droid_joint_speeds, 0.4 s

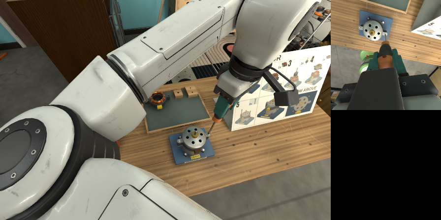R joints -55 82 81 117 -88 -101 -88, 697 -20 264, -2 -1 -100, 44 -90 0, 31. Torso joints 489. Base. Head -12 56. Camera 512 181 578, 55 -11 -83, -20 -98 0

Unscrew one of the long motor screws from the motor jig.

[0.00, 0.05, 0.02, 0.02, -0.01, 0.05, -2.12, 1.00, -0.004, 0.000, 0.000, 0.000, 0.00, 0.00]
